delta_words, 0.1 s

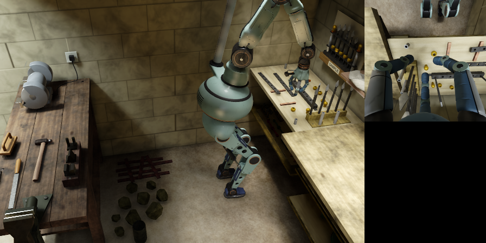R 662 1075 1657, -4 100 1, 34 0 94, 44, tips 0 -36 147, 24 14 147, -24 14 147. Base. Camera 1963, 0 62 79, 100 0 0

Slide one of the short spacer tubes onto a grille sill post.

R right 1 down 33 near 40 tipnear 1 cw 6 tipleft 1 close 12t500509500i495497499m505497499
